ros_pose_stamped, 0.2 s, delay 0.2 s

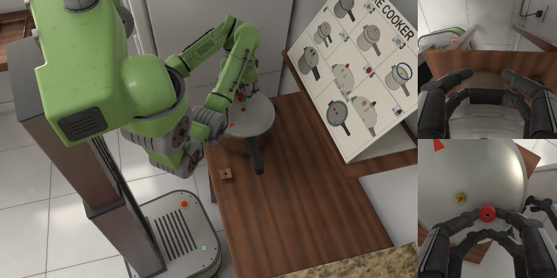R 458 104 969, 0 0 -100, -22 97 0, 16, tips 17 -16 146, 18 17 146, -18 5 143, -18 -5 143. L 465 195 902, -6 -25 -97, 98 -21 0, 43, tips 18 30 147, 18 -30 147, -18 -35 147, -18 34 147. Base. Camera 25 -636 1911, 20 54 -82, 91 -42 -5
right_pose: {position: {x: 0.4579, y: 0.1042, z: 0.9693}, orientation: {x: 0.112, y: -0.994, z: 0.001, w: 0.001}}
right_gripper: {position: 0.0163}
right_thumb: {thumb_x: 0.0175, thumb_y: -0.0157, thumb_z: 0.1465}
right_index: {index_x: 0.0184, index_y: 0.0167, index_z: 0.1463}
right_middle: {middle_x: -0.0184, middle_y: 0.0049, middle_z: 0.1426}
right_ring: {ring_x: -0.0184, ring_y: -0.0049, ring_z: 0.1427}
left_pose: {position: {x: 0.4648, y: 0.1951, z: 0.9020}, orientation: {x: 0.771, y: 0.624, z: -0.102, w: 0.080}}
left_gripper: {position: 0.0434}
left_thumb: {thumb_x: 0.0184, thumb_y: 0.0295, thumb_z: 0.1467}
left_index: {index_x: 0.0184, index_y: -0.0299, index_z: 0.1466}
left_middle: {middle_x: -0.0184, middle_y: -0.0354, middle_z: 0.1469}
left_ring: {ring_x: -0.0184, ring_y: 0.0339, ring_z: 0.1467}
base: {forward: 0.0000, left: 0.0000, turn_left: 0.000}

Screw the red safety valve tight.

right_pose: {position: {x: 0.4579, y: 0.0969, z: 0.9696}, orientation: {x: -0.114, y: -0.994, z: 0.001, w: 0.002}}
right_gripper: {position: 0.0016}
right_thumb: {thumb_x: 0.0182, thumb_y: 0.0114, thumb_z: 0.1325}
right_index: {index_x: 0.0184, index_y: -0.0209, index_z: 0.1253}
right_middle: {middle_x: -0.0184, middle_y: -0.0204, middle_z: 0.1264}
right_ring: {ring_x: -0.0184, ring_y: 0.0215, ring_z: 0.1257}
left_pose: {position: {x: 0.4648, y: 0.1949, z: 0.9020}, orientation: {x: 0.771, y: 0.624, z: -0.101, w: 0.081}}
left_gripper: {position: 0.0438}
left_thumb: {thumb_x: 0.0184, thumb_y: 0.0298, thumb_z: 0.1468}
left_index: {index_x: 0.0184, index_y: -0.0295, index_z: 0.1461}
left_middle: {middle_x: -0.0184, middle_y: 0.0063, middle_z: 0.1319}
left_ring: {ring_x: -0.0184, ring_y: -0.0056, ring_z: 0.1323}
base: {forward: 0.0001, left: -0.0002, turn_left: 0.000}
